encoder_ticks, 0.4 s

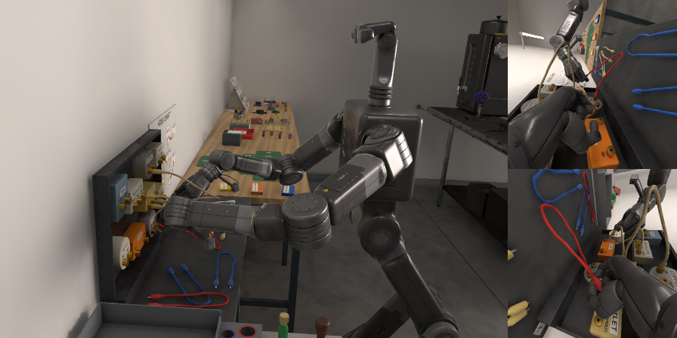R joints 40 21 -40 88 48 -51 -69, 595 -51 933, 72 -1 -69, 1 100 0, 0, tips 18 42 106, 20 51 108, 7 45 63, -11 43 56, -22 42 51. L joints 63 48 -71 73 130 -48 -120, 586 192 954, 61 -31 -73, 28 95 -17, 5, tips 18 -32 106, 18 -62 108, 6 -43 74, -10 -40 66, -21 -40 60. Torso joints 352. Base. Camera 326 1339 1513, 2 -96 -29, -100 -3 4
2507,2282,1595,3054,2597,1463,1260,0,18,42,106,20,51,108,7,45,63,-11,43,56,-22,42,51,2770,2589,1236,2884,3528,1507,679,5,18,-32,106,18,-62,108,6,-43,74,-10,-40,66,-21,-40,60,352,0,0,2048

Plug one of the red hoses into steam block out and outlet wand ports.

2507,2281,1595,3053,2598,1463,1260,0,19,53,100,21,40,101,7,45,63,-11,44,55,-21,41,52,2771,2589,1235,2883,3527,1507,682,5,17,-31,107,18,-62,108,6,-43,75,-10,-40,66,-21,-39,60,352,0,0,2048
